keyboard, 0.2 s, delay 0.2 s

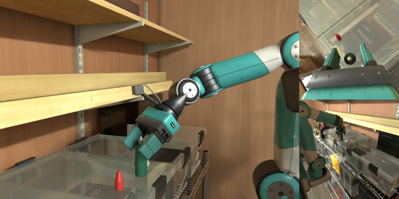R -29 184 643, -63 66 -41, -60 -7 80, 57. Camera 413, 0 11 99, 100 0 0

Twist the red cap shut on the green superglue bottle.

> a8 r7 s19 i13 q11 l1
